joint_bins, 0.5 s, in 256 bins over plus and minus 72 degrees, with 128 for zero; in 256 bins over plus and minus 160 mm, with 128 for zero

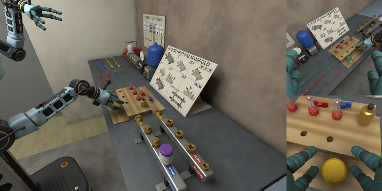R joints -16 11 -4 119 -2 -57 107, 483 -257 64, 72 -6 -69, -9 -100 -1, 53, tips 19 -35 131, 19 35 131, -19 35 131, -19 -35 130. L joints 25 40 14 142 -93 89 -102, 398 155 449, 54 -72 -44, -84 -49 -24, 112, tips 19 66 131, 19 -66 131, -19 -66 131, -19 66 131. Torso joints 764. Base. Camera 159 -838 514, 56 63 -54, 73 -68 -4

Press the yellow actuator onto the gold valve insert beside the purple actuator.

128 128 128 127 128 129 128 112 128 132 128 128 123 128 128 124 128 128 133 128 128 128 128 128 128 128 128 255 128 128 128 128 128 128 128 128 128 128 128 128 128 128 128 128
